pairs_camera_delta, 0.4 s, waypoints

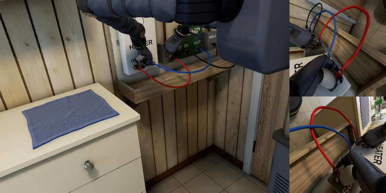R 151 -212 1246, 2 44 90, -74 61 -28, 7, tips 17 31 124, 16 60 126, 7 45 63, -10 43 56, -22 42 51. L -31 -148 1159, -45 60 66, -83 -1 -56, 6, tips 16 -32 124, 16 -61 125, 7 -45 63, -10 -43 56, -22 -41 51. Base. Camera 482, -10 -89 -44

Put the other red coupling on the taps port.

R: position x=+0 y=-1 z=+2 rotation rx=+0.5 ry=-0.3 rz=+0.5 grip=-7 thumb thumb_x=+1 thumb_y=+33 thumb_z=-14 index index_x=+7 index_y=-33 index_z=-16 middle middle_x=+0 middle_y=+0 middle_z=+0 ring ring_x=+0 ring_y=+0 ring_z=-1 little little_x=+1 little_y=-1 little_z=+1 | L: position x=-2 y=-1 z=+2 rotation rx=+0.2 ry=-0.3 rz=+0.2 grip=-6 thumb thumb_x=+2 thumb_y=-31 thumb_z=-14 index index_x=+5 index_y=+30 index_z=-15 middle middle_x=+0 middle_y=+0 middle_z=+0 ring ring_x=+1 ring_y=+0 ring_z=+0 little little_x=+0 little_y=+0 little_z=+0 | base forward=+0 left=+0 turn_left=+0.0
